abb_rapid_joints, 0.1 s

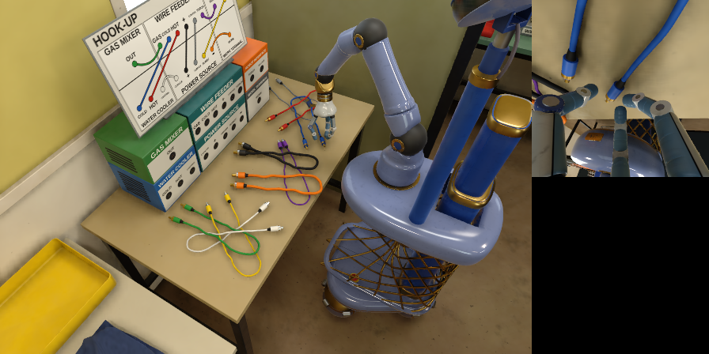R joints 19 33 -8 114 16 53 101, 379 -108 835, -24 28 -93, -75 -66 0, 29, tips 0 -43 147, 10 6 146, -10 6 146. Torso joints 500. Base. Camera -33 956 1911, 36 -53 -76, -85 -52 -4
MoveAbsJ [19.0,33.4,-7.6,114.4,15.7,53.4,101.2], vmax, fine, tool0;
g_MoveTo 28.5;
Set_thumb [0.0,-43.0,146.9];
Set_index [10.2,6.1,146.4];
Set_middle [-10.2,6.2,146.5];
Set_torso [500.4];
Set_base [0.0,0.0,0.0];

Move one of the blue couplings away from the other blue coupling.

MoveAbsJ [18.3,34.0,-7.6,117.2,15.8,46.9,100.3], vmax, fine, tool0;
g_MoveTo 28.3;
Set_thumb [0.0,-42.7,146.9];
Set_index [10.6,5.6,146.8];
Set_middle [-10.6,5.7,146.8];
Set_base [0.1,-0.1,0.0];
